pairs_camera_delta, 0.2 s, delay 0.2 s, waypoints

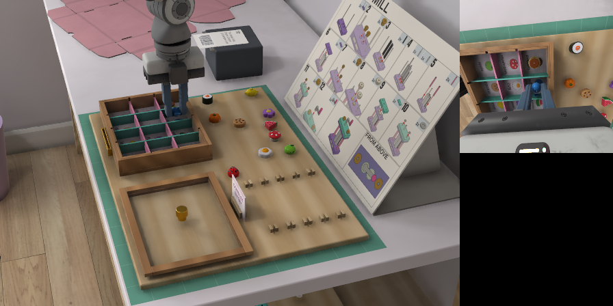R -108 -89 1467, 0 83 55, 95 -17 25, 19. Base. Camera 795, -1 -83 -56

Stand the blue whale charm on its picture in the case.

position x=+0 y=+15 z=+10 rotation rx=+0.0 ry=+0.6 rz=+0.3 grip=-5 | base forward=+0 left=+0 turn_left=+0.0
